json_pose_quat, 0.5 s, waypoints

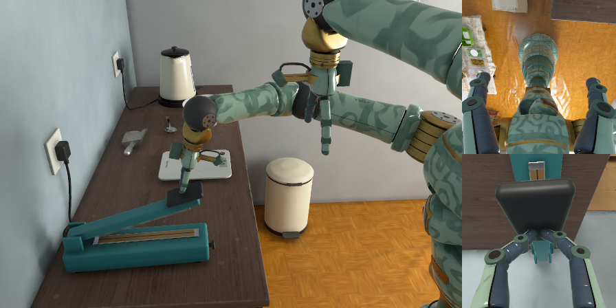R 571 -174 183, 26 1 -96, -5 100 0, 2, tips 0 -7 96, 0 6 97. L 357 16 400, 0 0 -100, 0 -100 0, 83, tips 0 50 96, 0 -49 97. Camera 505 502 643, -5 -87 -49, -100 6 0
{"right": {"position": [0.571, -0.174, 0.183], "rotation": [0.134, -0.027, 0.991, 0.003], "gripper": 0.002, "thumb": [0.000, -0.007, 0.096], "index": [0.000, 0.006, 0.097]}, "left": {"position": [0.357, 0.016, 0.400], "rotation": [0.001, 1.000, 0.000, -0.002], "gripper": 0.083, "thumb": [0.000, 0.050, 0.096], "index": [0.000, -0.049, 0.097]}}

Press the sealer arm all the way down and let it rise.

{"right": {"position": [0.553, -0.175, 0.119], "rotation": [0.132, -0.027, 0.991, 0.003], "index": [0.000, 0.007, 0.097]}}
